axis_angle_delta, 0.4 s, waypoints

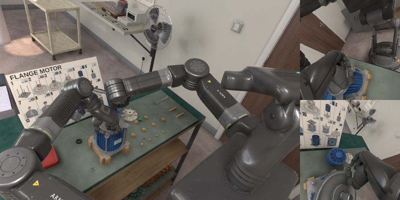R 529 -54 1044, 0 0 -100, 69 -72 0, 6, tips 17 32 106, 18 62 108, 6 43 74, -10 41 66, -22 39 60. L 433 46 1044, 0 0 -100, 65 76 0, 6, tips 18 -32 106, 18 -62 108, 7 -43 74, -10 -40 66, -21 -41 58. Base. Camera -4 337 1664, 52 -59 -62, -64 -75 17

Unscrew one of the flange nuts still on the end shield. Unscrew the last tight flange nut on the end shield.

right position: 0.0 0.0 0.0; rotation: -0.37 0.58 0.72 0.2; gripper: 0.0; thumb: 0.1 0.5 0.0; index: 0.1 -0.5 0.0; middle: 0.0 0.0 0.0; ring: 0.0 0.0 0.0; little: 0.0 0.0 0.0
left position: 0.1 0.0 0.0; rotation: 0.79 -0.59 -0.12 0.4; gripper: 0.0; thumb: 0.0 -0.5 0.0; index: 0.0 0.5 0.0; middle: 0.0 0.0 0.0; ring: 0.0 0.0 0.0; little: 0.0 0.1 0.2
base: 0.0 0.0 0.0
